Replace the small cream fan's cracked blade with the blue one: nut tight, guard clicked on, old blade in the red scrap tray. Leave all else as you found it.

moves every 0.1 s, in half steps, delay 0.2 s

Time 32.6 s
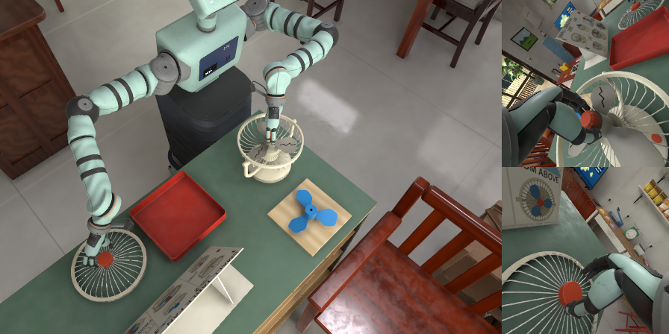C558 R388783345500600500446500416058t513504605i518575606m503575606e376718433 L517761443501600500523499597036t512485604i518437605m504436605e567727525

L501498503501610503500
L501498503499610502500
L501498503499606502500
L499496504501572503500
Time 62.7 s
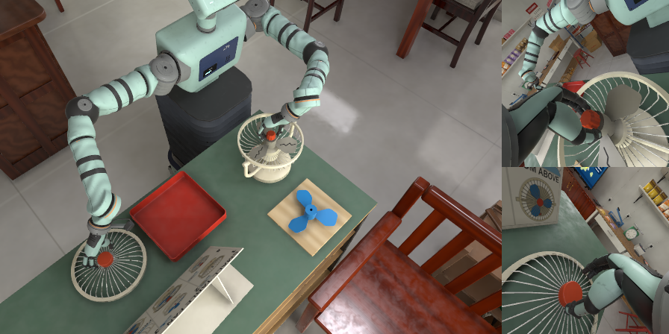C558 R388783345500600500446500416058t513504605i518575606m503575606e376718433 L517761444500600500598500518036t512485605i518436606m503436605e557735514

hold
L499496504t500496500i500504500m500503500
L498496506500498500500t500494500i500506500m500505500
L501496504500496500500t500494500i500507500m500505500
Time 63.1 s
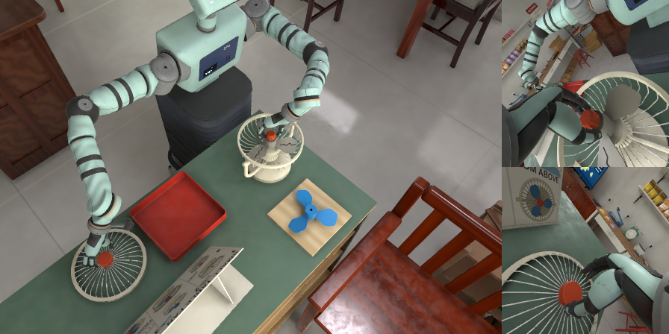C558 R388783345500600500446500416058t513504605i518575606m503575606e376718433 L517761443500600500598500518033t512483605i518438606m503437605e557735514

L501498504t500495500i500507500m500505500
L501498504500498500500t500495500i500502499m500505500
L501498504500490500500t500497500i500504499m500501500
L501498504501452498500t501493498i499507498m500501499
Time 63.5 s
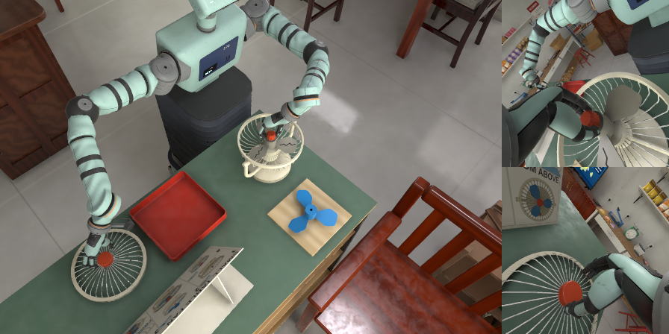C558 R388783345500600500446500416058t513504605i518575606m503575606e376718433 L517761444500600500598500519025t512480605i518442606m503442606e558735514

L499498502501412498500t502488497i499510498m500503499
L499498504500394500500t502487496m500504498
L499496504497390501500t502488497
L499496504497392501500i499510497e514446526
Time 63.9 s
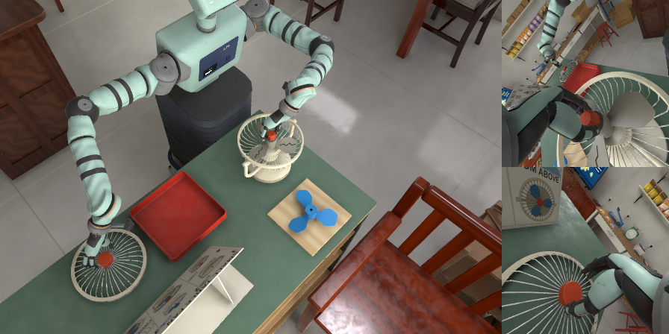C558 R388783345500600500446500416058t513504605i518575606m503575606e376718433 L517761444501600501565498576024t512478604i518442606m503441605e565732522

L499496502497392501500
L499496502498390499500t503489497
L499496502500390500500
L499496502500390500500
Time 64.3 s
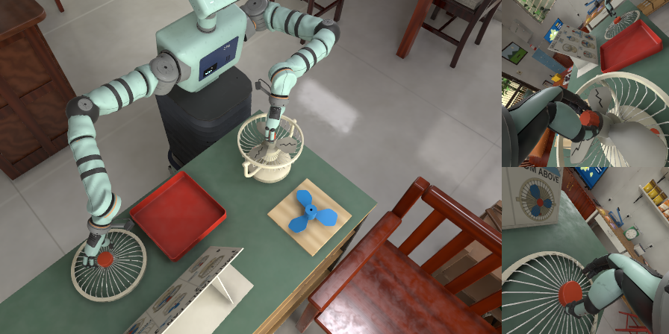C558 R388783345500600500446500416058t513504605i518575606m503575606e376718433 L517761443500600501498499600024t512478604i518442606m503441605e564717524

L501496503499390497500
L501496503499390497500
L501496503499392497500
L501496503501392498500
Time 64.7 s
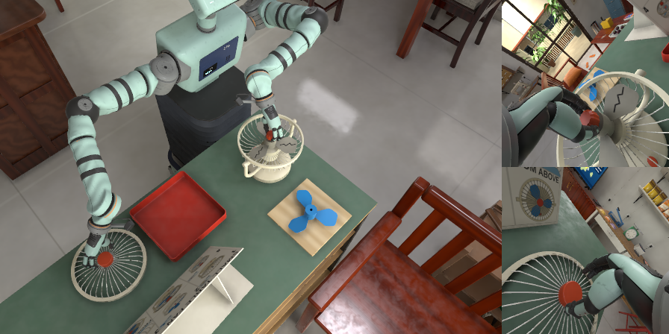C558 R388783345500600500446500416058t513504605i518575606m503575606e376718433 L517761443499600500425499566024t512478604i518442605m503442605e546700516

L501494503501398498500
L499492502499436497500
L499490504501478498500
hold
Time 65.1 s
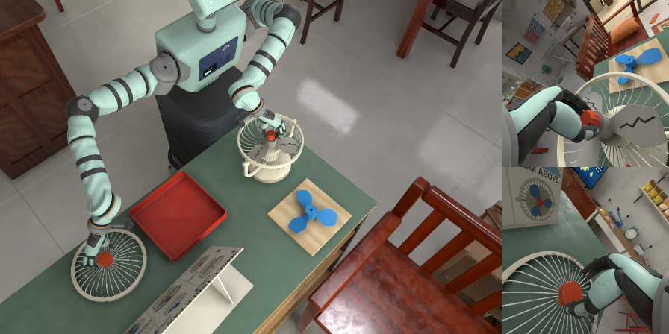C558 R388784345500600500446500416058t513504605i518575606m503575606e376718433 L517760443499600500400499502024t513479604i518443605m503442604e526695509

L501494504t501490498i500508498m501502500
Lt501492498m501501500
Li500507499
Rt500501500i500499500m500499500
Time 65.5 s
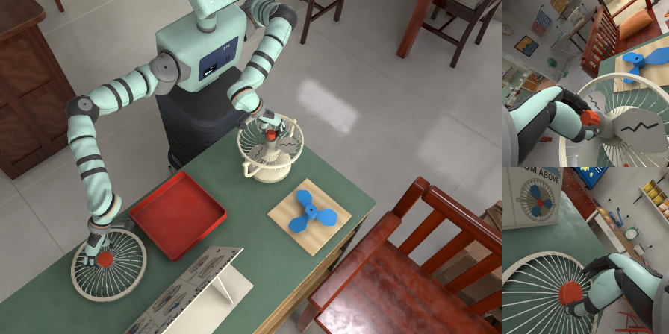C558 R388783345500600500446500416058t513504605i518575606m503575606e376718433 L517760443500600500400500502024t513479604i518443605m504442605e525695509

Rt500503500 L501492504
Rt500510500i499495500m500497499 L501488504
Rt500502500i499500500m500499500 L499486502
R505492508500498500500t500497500i500501500 L499484502
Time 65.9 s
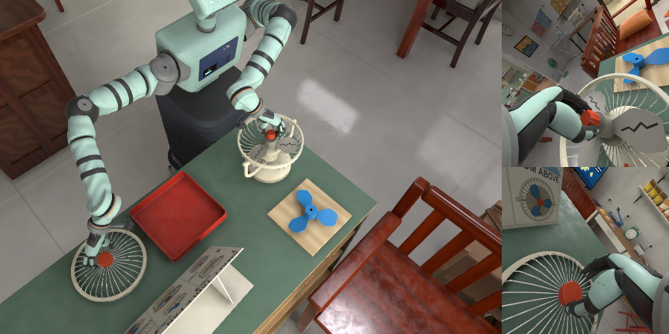C558 R388783345500600500446500416053t513508605i518573606m503574605e376718433 L517759443500600501400500502024t513479604i518442606m504442605e525694509

R534482529500490500500t500495500m500501500 L500470506
R564468551500480500500 L498458510498502499500
R579460565500476500500 L495466519498514499500
R582460568501476498500 L495482526500526500500
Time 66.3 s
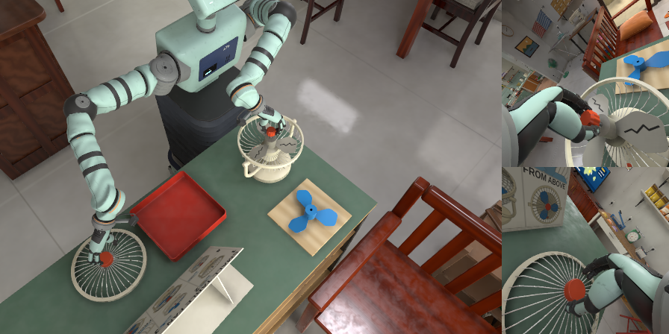C558 R396780350500600500453500412056t513505605i518574606m503574605e373716436 L517753443500600500400500503024t513479604i518442606m504442605e524691511

R581462565501476498500 L494492530500534500500
R579462563500476500500 L491498531500536500500t501490498i499509498m500502500
R581462563502476501500 L490498533500536500500t502488497m500503499
R581462563503476499500 L490498533500534500500i499510497e548506521
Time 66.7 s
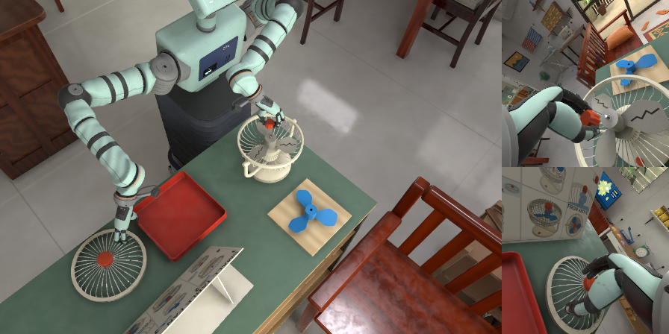C558 R416771366500600499472499404056t513505605i518574606m503574605e370712441 L515751450500600500405501530024t513479604i518443606m504442605e532687516

R581462563503476499500 L492498535502534501500e548510520
R581462565503476499500 L492498535502536501500
R581462565501476498500 L490498535500536500500t501488497
R581462565501476498500 L490500533500536500500
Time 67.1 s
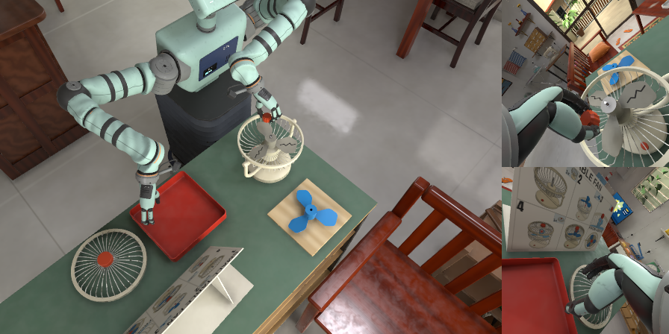C558 R431765378500600500487500401056t513505605i518574606m503574605e370711441 L513751456500600500415500552024t513479604i518443606m504442605e542688522

R581462563502476501500 L490500533502536501500
R581464563502476501500 L492500533502534501500
R583466564501476498500 L492498533500534500500
R582470566501476498500 L490498535500536500500
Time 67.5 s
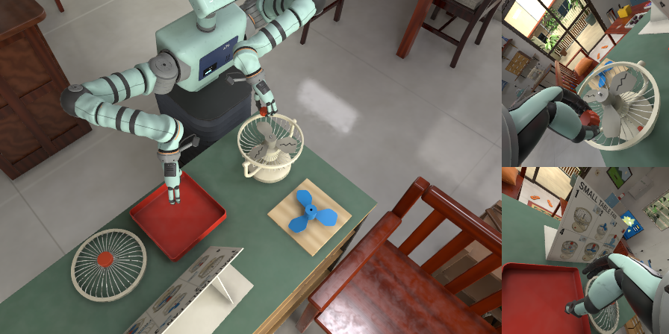C558 R449757391500600500505500400056t513505605i518574606m503574605e375712436 L511752463501600500432501573024t513479604i518443606m504442605e551690527

R582482566502474501500 L490498535502536501500
R584490567502472501500e560504458 L492498533501536503500t501489498i499508498
R584494567501470498500 L492498533499536502500t501488497i499509497
R586496567501470498500 L492498533500534500500
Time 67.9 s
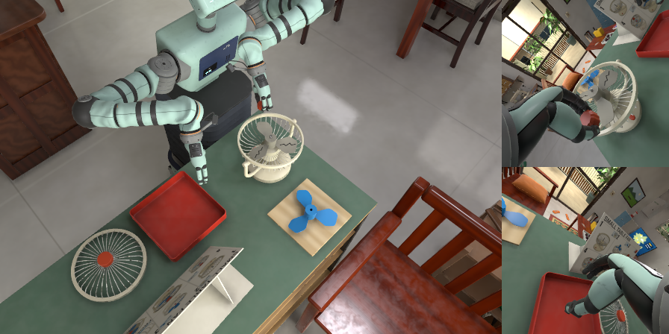C558 R467753406500600500525500403056t513505605i518574606m503574605e386714427 L509752470501600500455500589024t513479604i518443606m504442605e559695533

R584498567500472500500 L490498535502534501500t501489497i500508498
R582496566500472500500 L490500535502536501500t501490498m500501500
R584496569501472498500 L490500533500536500500t501491498i500507499
R584496569501472498500 L490500533500536500500t501490497i499508498m500502499e529540519
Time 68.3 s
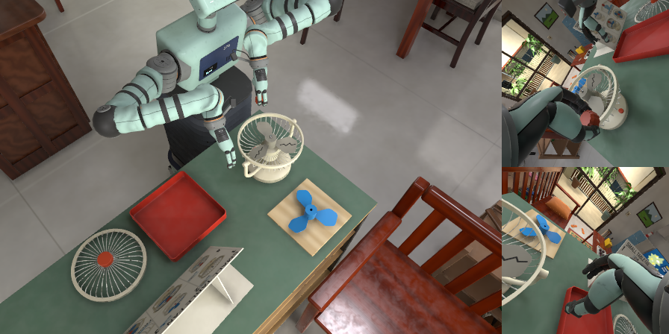C558 R486753420499600500546500411056t513505605i518574606m503574605e404715420 L507752477501600500481500598024t513479604i518443605m503442605e566700538

R584498567501472498500 L490506533502536501500t501488497i499509498m500503499
R583498564501472498500 L490518533502536501500
R571504556500478500500 L490550535499536502500t501490498i499508498
R556510546500486500500 L490576533499534502500t501491498m500502499
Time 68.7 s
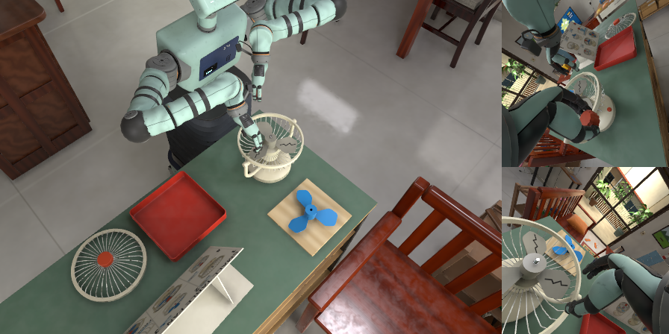C558 R505753434500600500564500423056t513505605i518574606m503574605e424715417 L505754483501600500509500600024t513479604i518443606m503442605e572709543

R537510533 L493568525502526501500t501492498i499507498
R521508518501498498500 L493548519502518501500
R512506513 L492538516500514500500m500501500e512572502
R512506513 L489538513501516498500e506638489
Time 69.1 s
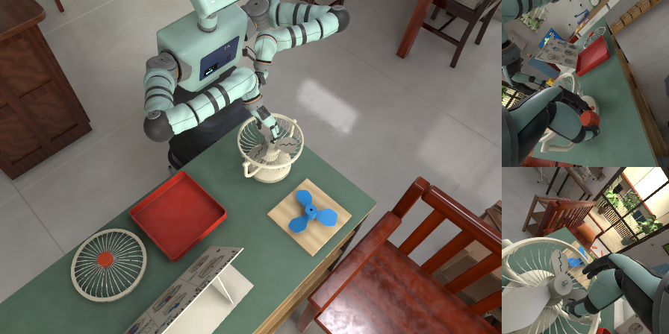C558 R515756442499600500568500427056t513505605i518574606m503574605e436716418 L504769489500600500529500596024t512479604i518443605m503442604e577723544

R515506512 L493534512500514500500e481714487
R510504508 L502520507t501490498i500508498m501502499e474666495
Lt501489498e485564501
Lt502488497i499509498m500503499
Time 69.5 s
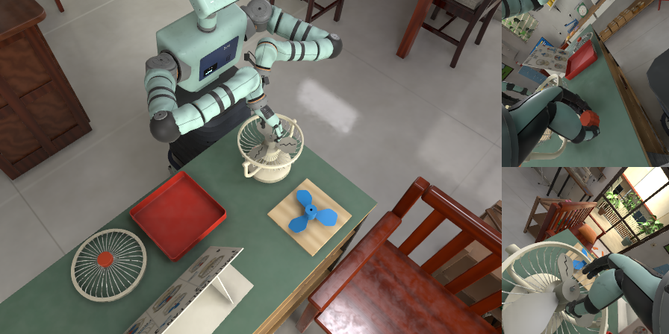C558 R518758444500600500568500427056t513505605i518574606m503574605e439717418 L503776491500600500538500593024t512479604i518443605m503442605e575757542

Lt501492499i499507499m500502500
hold
Li500507498
Lt501491498
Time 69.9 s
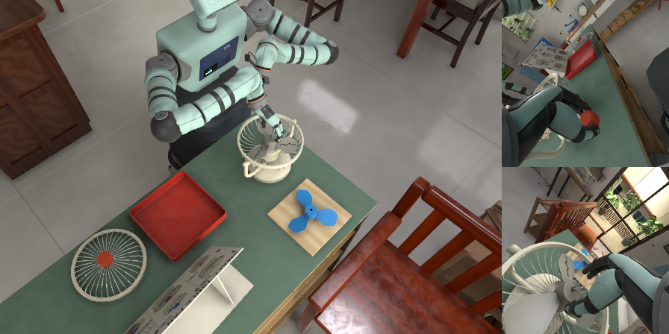C558 R517758444500600500569500427056t513505605i518574606m503574605e439717418 L503776491500600500537500593025t513479605i518443606m503442605e574758542

hold
hold
hold
hold
hold
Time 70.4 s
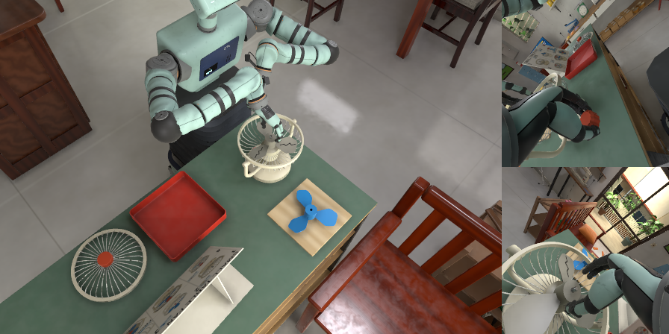C558 R517758444500600500569500427056t513505605i518574606m503574605e439717418 L503776491500600500537500593024t513479604i518443605m503442605e574758542

R497498501
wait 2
R499518502t500502500i500499500m500497500
R499536502t500504500i500497500m500495500
R499532502m500495500
R500522500t500504500i500497500m500495500
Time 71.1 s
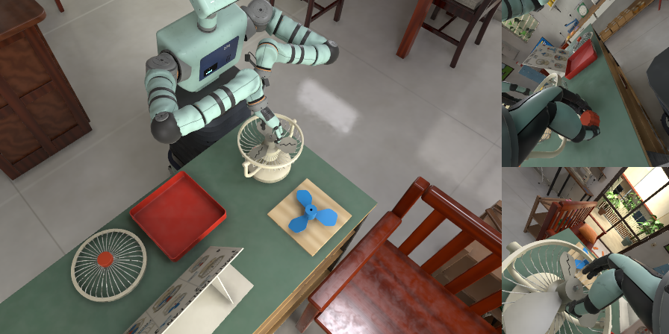C558 R517762444500600500569500427053t513507605i518573606m503571605e440719418 L503776491500600500537500593024t513479604i518443605m503442605e574758542

R499510502t500504500i500496500m500495500
R499500504500498500500t500504500m500495500
Rt500504500i500496500m500495500
R499496502500502500500t500504500i500495500m500495500
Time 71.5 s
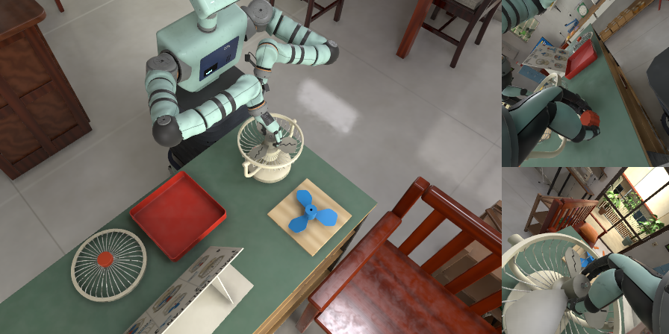C558 R517765444500600500569500428043t513511605i518569606m503565605e440721417 L503776491500600500537500593024t513479604i518443605m503442605e574758542

Rt500504500i500495500m500495500
R497498501500498500500t500504500i500494500m500499500
R497498501t500501500i500494500
R499496502501502498500i500498500m500499500
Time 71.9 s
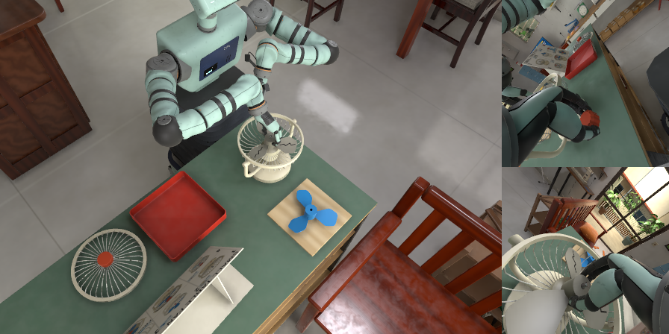C558 R517765444500600500569500428035t513515605i518563606m503562606e440721417 L503776491500600500537500593024t513479604i518443605m503442605e574758542

R499492502t500507499i500495499m500496499
R497484501t501515497i500491497m500494498
R497464503t501519496i499488497m500493498
R497448503
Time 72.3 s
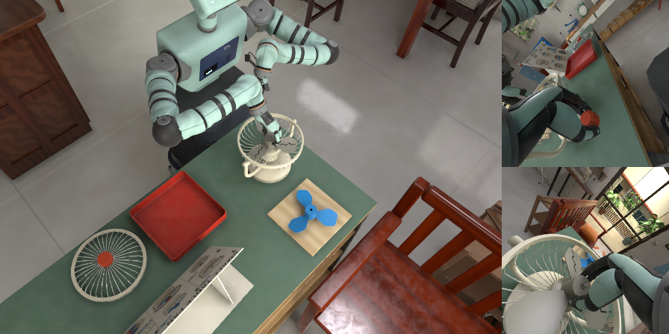C558 R517763443500600500568500427032t513516605i518561605m503561605e440720417 L503776491500600500537500593024t513479604i518443605m503442605e574758542

R497442503t501518496i499488497m501492498
R497442501
R492446497
R481454489499506502500
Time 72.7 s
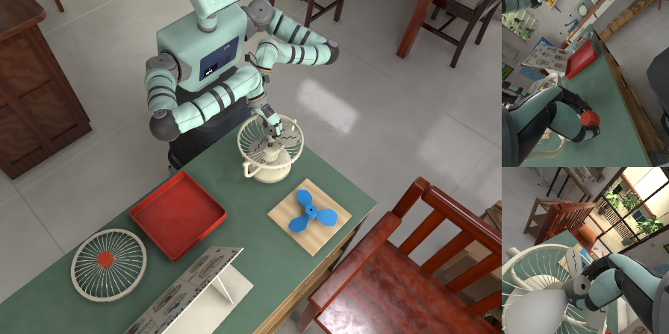C558 R517753444501600500568500427031t513517605i518561605m504560605e438714419 L503776491500600500537500593024t513479604i518443605m503442605e574758542

R453472470497516501500
R426488452498522499500
R412494443500526500500
R411496440500528500500e410510497
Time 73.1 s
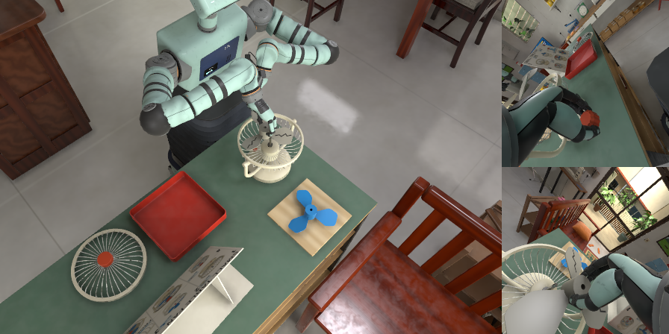C558 R508747437500600500561499420031t513517605i518561605m504560605e428710419 L503776491500600500537500593024t513479604i518443605m503442605e574758542

R410498442500528500500
R412500443499528502500
R412498443499528502500
R412498443501528503500
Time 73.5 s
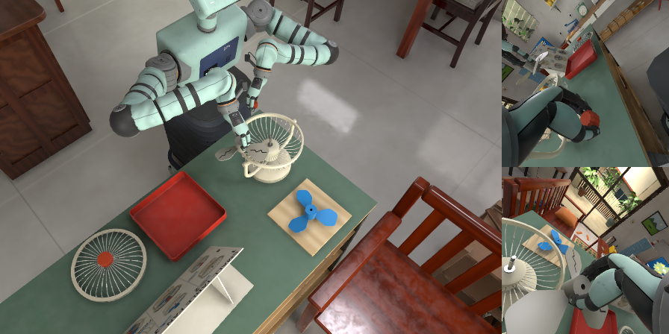C558 R488747423501600500543499410031t513517605i518561605m504560605e407711420 L503776491500600500537500593024t513479604i518443605m503442605e574758542

R414506443499528502500
R418518445499528502500
R425540449500526500500
R433560457500526500500
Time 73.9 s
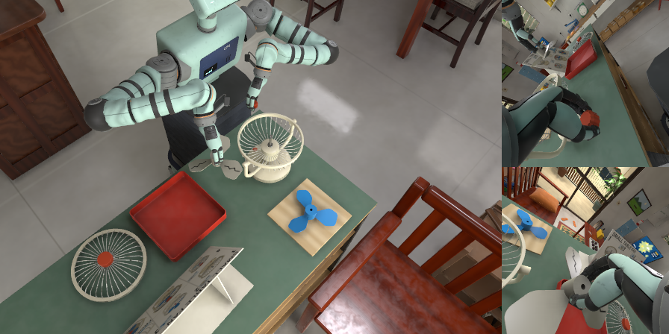C558 R469749411501600500523500403031t513517605i518561605m504560605e389712426 L503776491500600500537500593024t513479604i518443605m503442605e574758542

R436568460499526502500
R437568458497526501500
R436568460497526501500
R438568460500526500500
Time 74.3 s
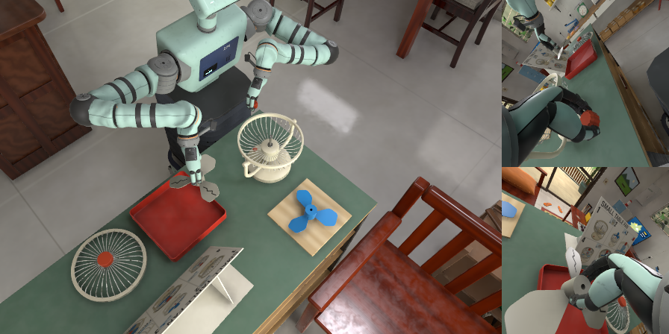C558 R455764400501600500503500400031t513517605i518561605m504560605e379714432 L503776491500600500537500593024t513479604i518443605m503442605e574758542

R436568460500526500500
R440562461499524502500
R463536478497514501500
R489510496
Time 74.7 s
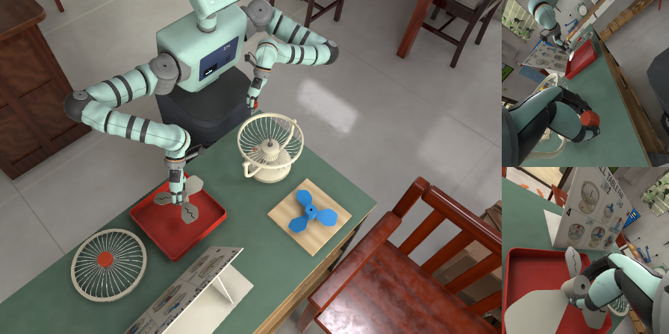C558 R441780391500600501484501401031t513517605i518561605m504560605e375715435 L503776491500600500537500593024t513479604i518443605m503442605e574758542

hold
R501496503500500500500
hold
R499500502
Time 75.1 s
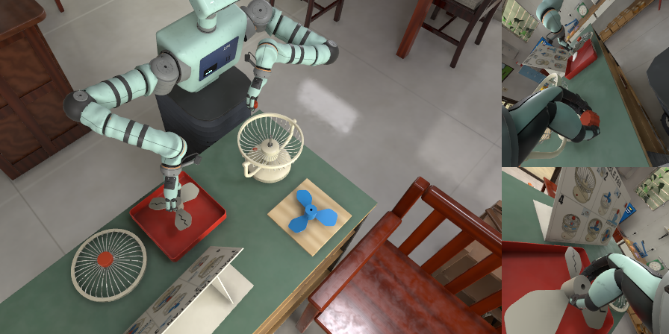C558 R440781390500600500482500402031t513517605i518561605m504560605e375715436 L503776491500600500537500593024t513479604i518443605m503442605e574758542

R499520497
R496544492
R496552494
R498548499
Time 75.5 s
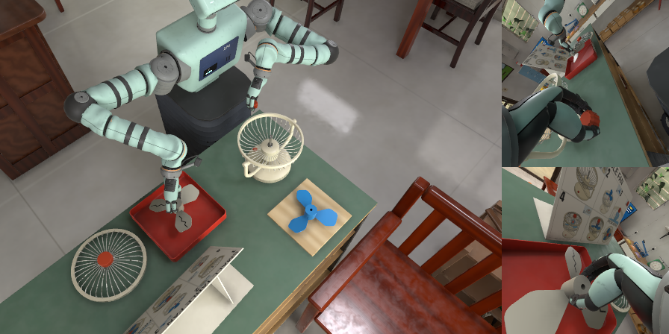C558 R439789388500600500482500402031t513517605i518561605m504560605e376716434 L503776491500600500537500593024t513479604i518443605m503442605e574758542

R499536502
R501520504
R501506504
hold
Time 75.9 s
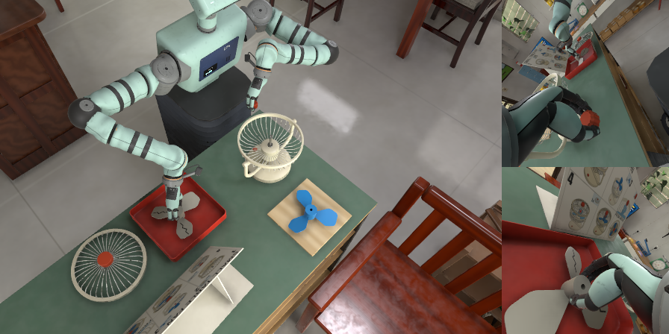C558 R439796388500600500482500402031t513517605i518561605m504560605e378719431 L503776491500600500537500593024t513479604i518443605m503442605e574758542

hold
Rt500509498i500494499m500496499
Rt500501500i500499500m500499500
Rt500499500i500501500m500501500
R501490503500502500500t500499500i500502500m500502500
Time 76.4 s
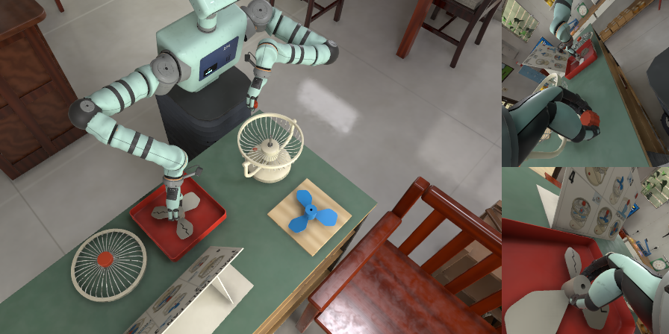C558 R439796388500600500482500402032t513516605i518561605m504560605e378719431 L503776491500600500537500593024t513479604i518443605m503442605e574758542

R505456504t500498500i500502500m500502500
R514422503t500498500i500503500m500503500
R543426505500492500500t500493500i500508500m500509500
R574450508500484500500t500491500i500510500m500511500
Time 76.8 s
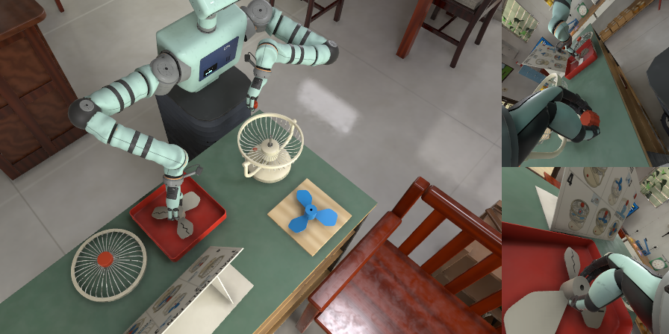C558 R440790388500600500481500402037t513514605i518563605m504563605e377717433 L503776491500600500537500593024t513479604i518443605m503442605e574758542

R593468506500480500500m500508500e559516455
R602474507500480500500t500496500e568510454
R604474508498480499500e575510457
R603474510498480499500e578516460
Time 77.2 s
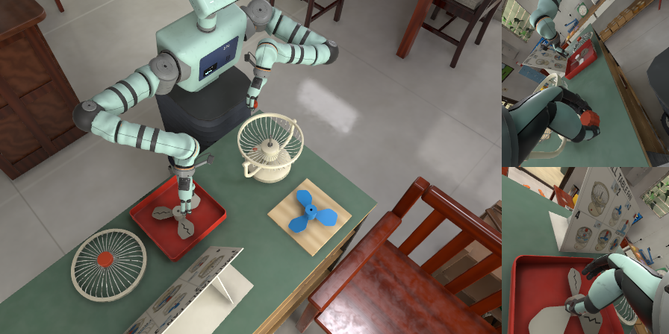C558 R460780389500600501495501400056t513505605i518573605m503573606e388719425 L503776491500600500537500593024t513479604i518443605m503442605e574758542

R603474510500478500500e581516465
R603476510498478499500e580510472
R602480507499480497500
R603486503499480497500
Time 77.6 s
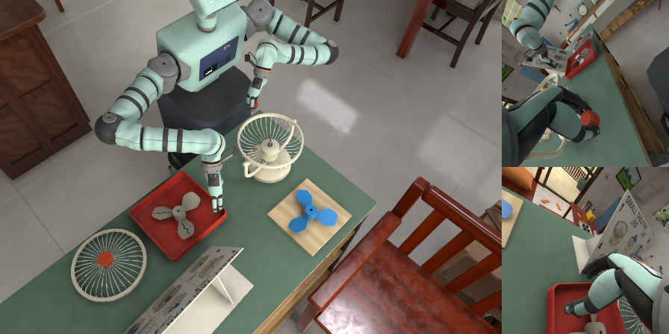C558 R483775391499600500511500401056t513504605i518573605m503574606e405722417 L503776491500600500537500593024t513479604i518443605m503442605e574758542

R604496500498482499500
R603504497498482499500
R602510494499482497500
R603512492499482497500
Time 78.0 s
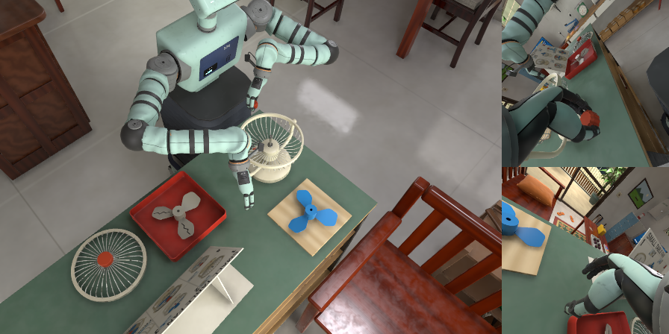C558 R503774391499600500523501403056t513504605i518573605m503574606e425724415 L503776491500600500537500593024t513479604i518443605m503442605e574758542

R603512492499482497500
R603512492499484497500
R603512492499484497500
R598514493497484497500
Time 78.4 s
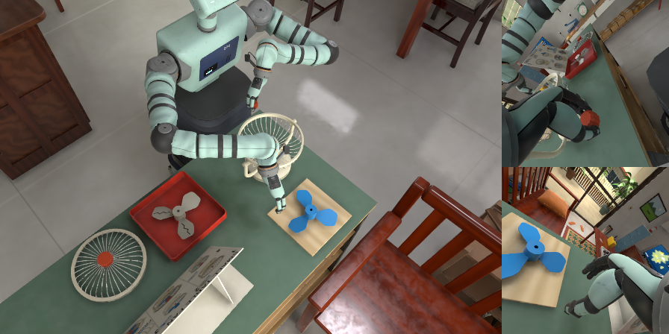C558 R526777389499600501536501407056t513504605i518573605m503574606e446729417 L503776491500600500537500593024t513479604i518443605m503442605e574758542

R580522497497486497500
R558530504499492497500
R538538507
R523540508
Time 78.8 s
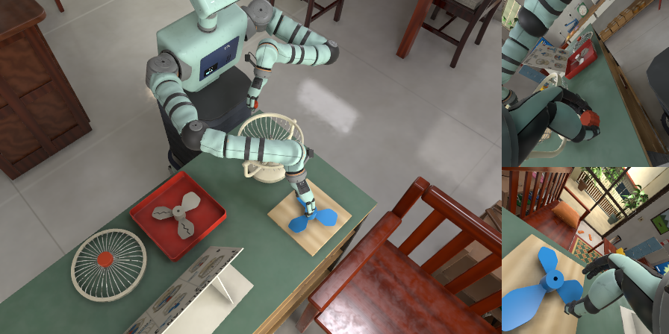C558 R546782388499600501546501411056t513504605i518573605m503574606e463735425 L503776491500600500537500593024t513479604i518443605m503442605e574758542

R509526505496500499500
hold
hold
hold
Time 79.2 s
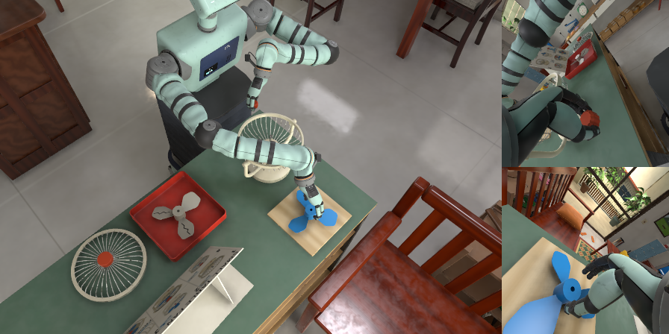C558 R551789389500600500547500412056t513504605i518573605m503574606e467738428 L503776491500600500537500593024t513479604i518443605m503442605e574758542

hold
hold
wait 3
R501512504t500504500i500495500m500495500
R502526507
